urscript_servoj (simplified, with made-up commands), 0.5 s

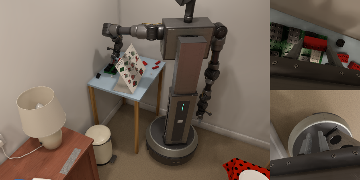R joints -3 7 -123 24 -2 -15 58, -71 -235 451, -16 0 -99, -89 43 14, 20. L joints 80 66 -121 93 -46 -28 2, 449 590 862, 21 32 -93, 91 -40 6, 63. Torso joints 848. Base. Camera -1472 482 2042, 77 -5 -63, -6 -100 0
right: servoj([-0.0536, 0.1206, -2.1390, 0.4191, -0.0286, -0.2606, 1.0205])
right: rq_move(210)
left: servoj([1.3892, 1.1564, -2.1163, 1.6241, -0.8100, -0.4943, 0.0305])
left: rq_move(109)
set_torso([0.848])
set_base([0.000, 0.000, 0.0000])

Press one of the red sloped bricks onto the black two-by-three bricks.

right: servoj([-0.0527, 0.1204, -2.1389, 0.4185, -0.0302, -0.2581, 1.0207])
left: servoj([1.3225, 1.3790, -2.1387, 1.7569, -0.6633, -0.5551, -0.1276])
left: rq_move(134)
set_base([0.000, 0.000, -0.0006])
